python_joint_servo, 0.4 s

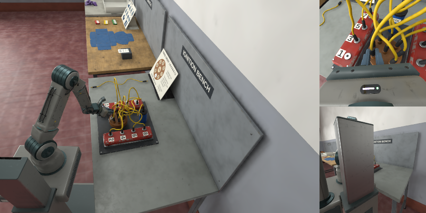R joints 39 32 14 135 35 -42 161, 480 -282 140, 49 -58 -65, -76 -64 1, 14. Torso joints 563. Base. Camera -518 -511 1210, 70 -8 -71, -3 -100 9
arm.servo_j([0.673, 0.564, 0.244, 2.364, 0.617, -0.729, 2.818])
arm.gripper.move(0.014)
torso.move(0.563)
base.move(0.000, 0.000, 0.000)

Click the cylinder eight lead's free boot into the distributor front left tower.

arm.servo_j([0.692, 0.582, 0.267, 2.360, 0.618, -0.745, 2.808])
arm.gripper.move(0.000)
